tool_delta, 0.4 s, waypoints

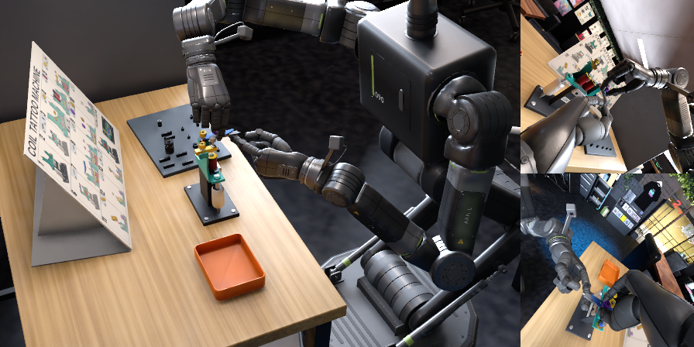R -86 787 1133, -3 100 -4, 33 -3 -94, 1, tips 15 35 124, 16 58 125, 6 44 66, -9 41 59, -21 41 53. L -5 822 1184, -42 -13 90, 90 2 43, 0, tips 33 -78 95, 29 -110 121, 6 -40 64, -10 -38 59, -22 -38 54. Base. Camera 1798, 0 62 78, 100 0 0

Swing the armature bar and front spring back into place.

R499507498501502525499t501506498i501495498m500501499r499502499l500500500 L500500500t500500501i500500500m500500500r500501500l500500500 B500500500
